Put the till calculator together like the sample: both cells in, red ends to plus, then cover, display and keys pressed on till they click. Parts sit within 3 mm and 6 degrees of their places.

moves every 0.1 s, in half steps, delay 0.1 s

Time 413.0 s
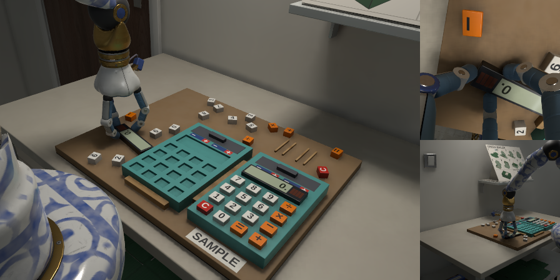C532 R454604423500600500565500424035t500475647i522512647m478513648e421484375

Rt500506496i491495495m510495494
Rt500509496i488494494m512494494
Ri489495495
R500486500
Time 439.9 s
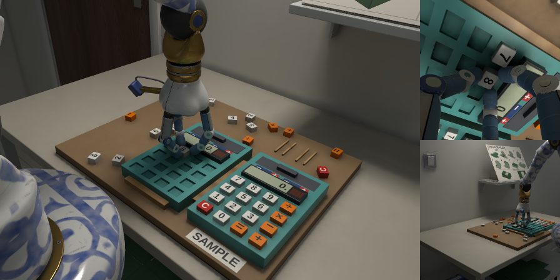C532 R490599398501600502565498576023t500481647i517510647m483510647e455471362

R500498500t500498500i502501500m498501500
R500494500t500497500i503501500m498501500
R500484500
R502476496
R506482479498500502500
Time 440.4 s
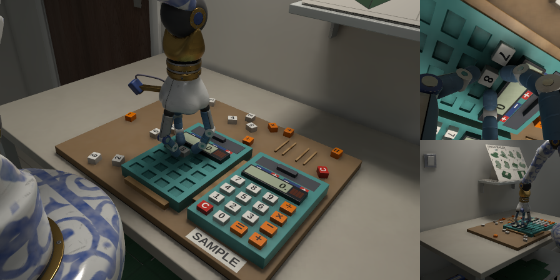C532 R490597398501600502565498576028t500478647i519511647m481511647e455470362

R508494463496500502500
R507508473i499500500
R503516490
R500522498
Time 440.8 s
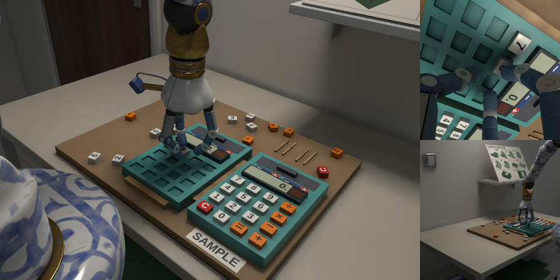C532 R492595393500600500565500576029t500478647i520512647m481511647e456469359

R500522500
R500498498i501500501
R502472496
R502472498i501500501
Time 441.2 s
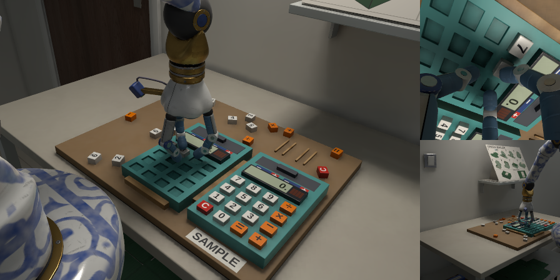C532 R492597393499600501565500576028t500478647i519511646m481511647e456469359

R498486500
hold
hold
R482498500500514500500
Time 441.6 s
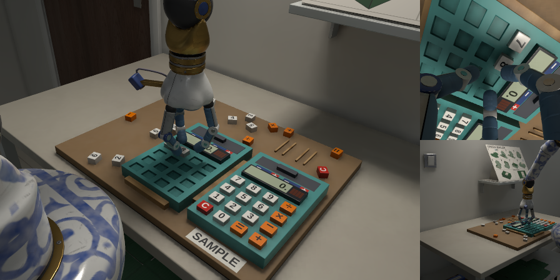C532 R492593393500600500565500576029t500478647i520511647m481511647e455467357

R460496503500532500500e466496500
R429496509500554500500
R402498510500574500500
R392500509500584500500
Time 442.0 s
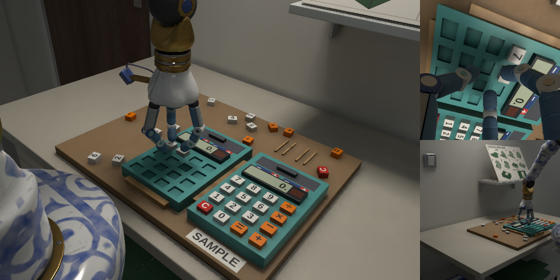C532 R483592394499600500581500559029t500478647i520511647m481511647e448466356

R392500509500586500500
R393500511500586500500
R398502510500582500500
R420514507500564500500
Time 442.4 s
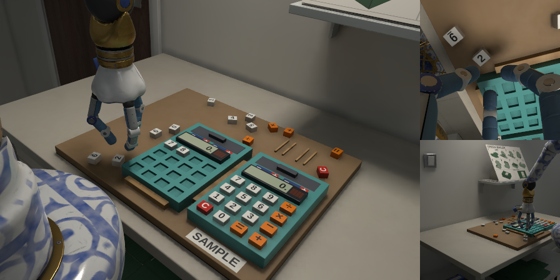C532 R459592395500600500600500499029t500478647i520511647m481511647e433465353

R446524504500542502500
R474518501500520502500
R494506499500506500500
hold
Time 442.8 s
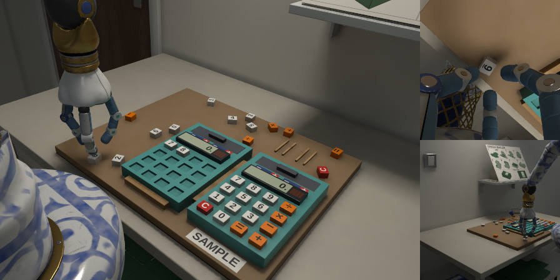C532 R447596396500600500594500465029t500478647i520511647m481511647e424467354

hold
R500518502
R500536502
R500536502500502500500
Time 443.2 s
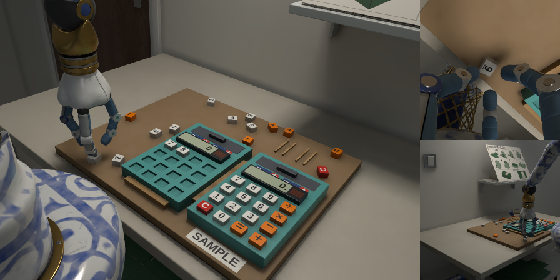C532 R447598396500600500594500465029t500478647i520511647m481511647e424468356

R502526498
R500512498
hold
hold
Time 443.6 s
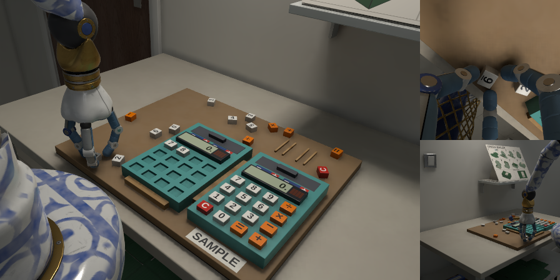C532 R447604396500600500593500464029t500478647i520511647m481511647e425471361

hold
R502500500500498502500t500503500i497499500m503498500
R502498502t500505500i495497500m505497500
Rt500505500
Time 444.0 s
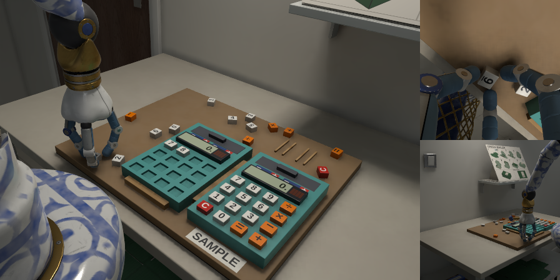C532 R447604396499600500593501464026t500479647i519511647m482510647e425471361

Rt500505500i495497500m505497500
Rt500503499i496498498m504498498
R500496500t500506497i492496496m508495496
R500476498t500507496i491495495m510494494
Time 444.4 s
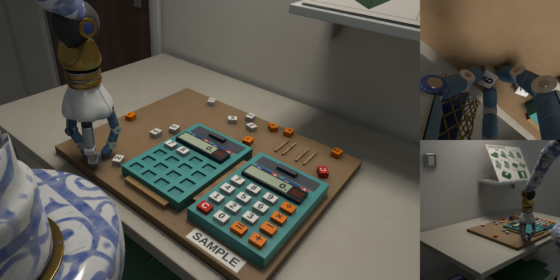C532 R447603397499600500593501465021t500481647i516510647m484509648e426471361

R504454498500498500500m509495495
R520448498502486500500
R544458497502468500500
R578478493504446498500e545486489
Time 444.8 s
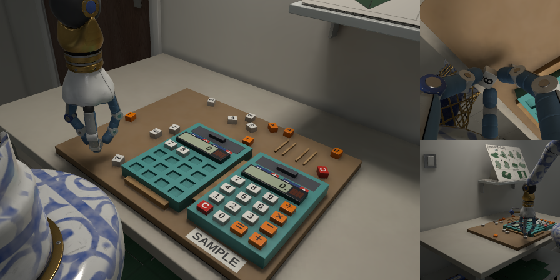C532 R450594396499600501596501472020t500482647i516509647m485509647e427466354

R605492489506426497500e565494502
R617500488506416497500
R622500490507414495500
R619500488507414493500
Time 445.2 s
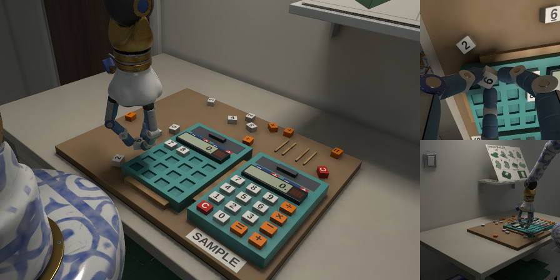C532 R473593395499600506596499527020t500482647i516509647m485509647e440464353

R615500488507418493500
R590504491505436493500
R560510493503458496500
R528516497502480498500
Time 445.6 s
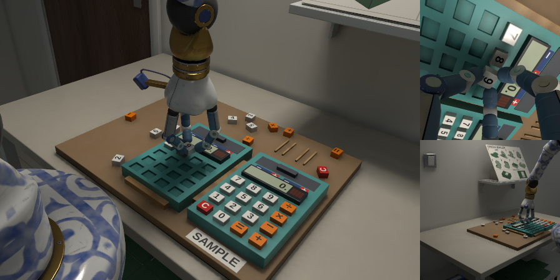C532 R495593393500599510569493572020t500482647i516509647m485509647e457466353

R508520499502494498500
hold
R500504498
hold
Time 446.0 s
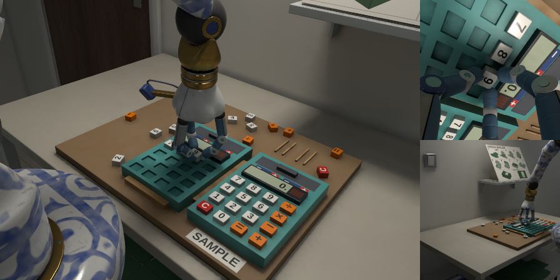C532 R497596393500599511564492576020t500482647i516509647m485509647e461468355

R500500500
hold
R500500500
R500504502
R500506502
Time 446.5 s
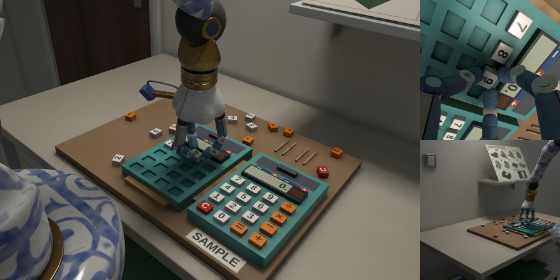C532 R497596393500599511564491576020t500482647i516509647m485509647e461468355

R500506500
R502504498498500500500
R502502498494500501500
R500502500488500499500
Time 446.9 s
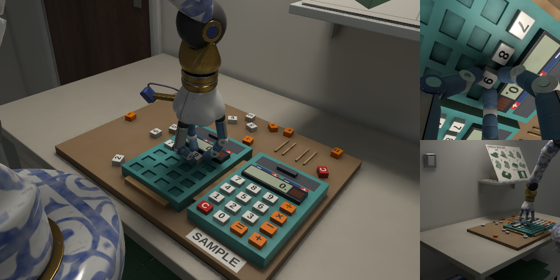C532 R497598393500600510564493576020t500482647i516509647m485509647e462468356

R500502504484500500500i492495496m508494496
R500502504
hold
hold
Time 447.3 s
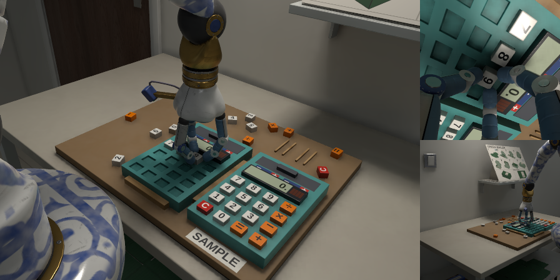C532 R497598393500600502565499576020t500482647i516509647m485509647e459471360

hold
R500502500t500505498i494496497m506496497
Rt500502499i498499499m502499499
Rt500499500i501500500m499500500
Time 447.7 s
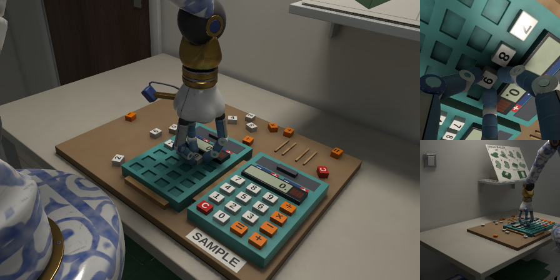C532 R497598393500600502564498576021t500482647i516509647m485509647e460471361

Rt500499500i501501500m499501500
R500498500t500498500i502501500m498501500
R500494500t500498500i502501500m498501500
R500484500t500497500i503501500m498501500
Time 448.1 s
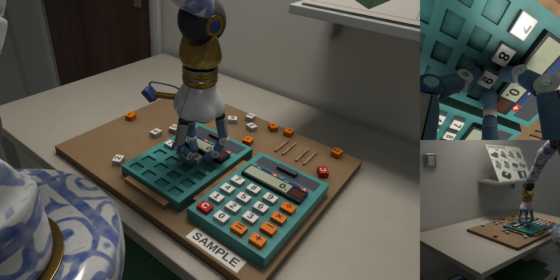C532 R497598393500600502564499576025t500480647i518510647m483510647e459471361

R500476496t500499500i502501500m498501500
R504482479498500500500t500499500
R508494463496500500500
R509508473496500500500
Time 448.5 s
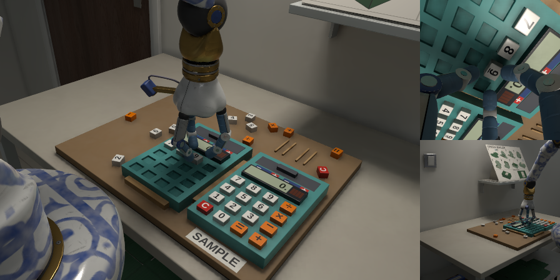C532 R498595390500600501564499577029t500478647i520511647m481511647e458469358

R503518490
R500522500
R500520498
R502496496
